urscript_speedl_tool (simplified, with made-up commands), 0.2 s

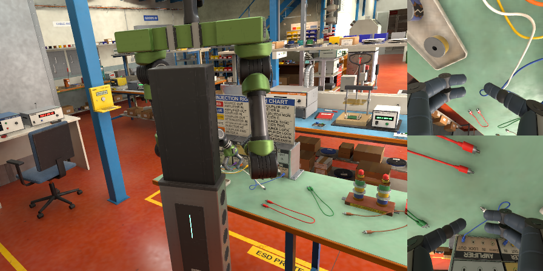R 274 727 1326, 9 96 26, -94 -1 34, 27, tips 0 -23 130, 12 21 130, -12 21 130. L 117 750 1498, 12 96 -24, 91 -1 42, 27, tips 0 22 130, 12 -22 131, -12 -21 131. Base. Camera 838, -3 33 94, 100 9 0

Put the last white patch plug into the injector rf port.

right: speedl(in_tool([0.001, -0.003, 0.000, 0.00, 0.00, 0.00]), a=5)
right: rq_move(201)
right: set_thumb([0.000, 0.000, 0.000])
right: set_index([0.000, 0.000, 0.000])
right: set_middle([0.000, 0.000, 0.000])
left: speedl(in_tool([-0.002, 0.002, 0.001, 0.00, 0.01, 0.00]), a=5)
left: rq_move(201)
left: set_thumb([0.000, 0.000, 0.000])
left: set_index([0.000, 0.000, 0.000])
left: set_middle([0.000, 0.000, 0.000])
set_base([-0.125, -0.195, 0.03])
